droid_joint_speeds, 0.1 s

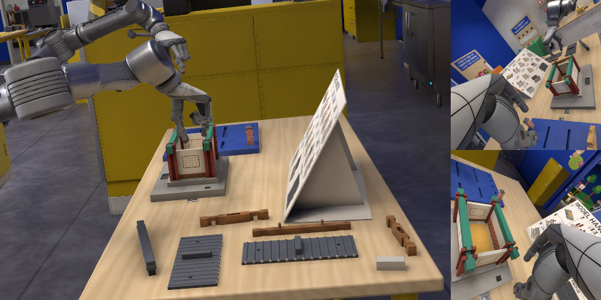R joints 96 60 -82 116 77 -54 47, 650 -72 152, 1 0 -100, 79 61 1, 26, tips 14 21 134, 16 80 135, 7 47 80, -11 44 71. L joints 63 97 -43 97 136 -61 -38, 598 424 239, 16 -23 -96, -55 78 -28, 22, tips 14 -24 134, 17 -78 135, 7 -47 80, -11 -43 71. Torso joints 527. Base. Camera 724 -1599 536, 0 96 -27, 99 -3 -11

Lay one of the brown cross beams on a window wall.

[-0.22, 0.17, 0.10, -0.34, 0.77, 0.25, -1.57, 0.75, 0.000, 0.000, 0.000, 0.000, 0.000, 0.000, 0.000, 0.000, 0.000, 0.000, 0.000, 0.000, 0.00, 0.00, 0.00, 0.00, 0.00, 0.00, -0.01, 0.79, 0.000, 0.000, 0.000, 0.000, 0.000, 0.000, 0.000, 0.000, 0.000, 0.000, 0.000, 0.000, 0.000, 0.000, 0.000, 0.00]
